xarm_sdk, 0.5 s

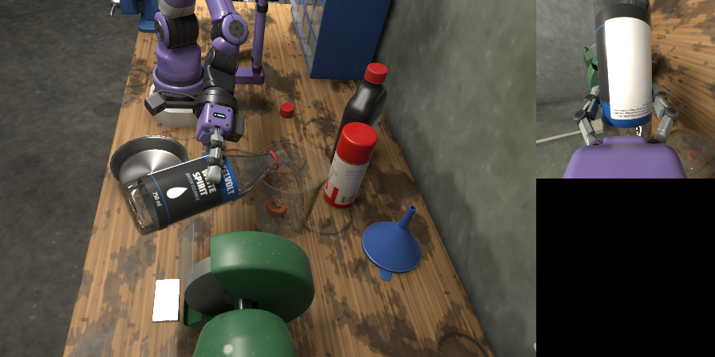R 409 61 179, 91 -11 -39, -41 -24 -88, 69. Camera 801 68 621, -67 14 -73, 10 99 10
arm.set_servo_cartesian([408.8, 61.0, 179.3, -113.9, -15.3, -90.4])
arm.set_gripper_position(712)

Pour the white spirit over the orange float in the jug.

arm.set_servo_cartesian([408.3, 61.7, 186.8, -111.7, -19.1, -91.1])
arm.set_gripper_position(634)
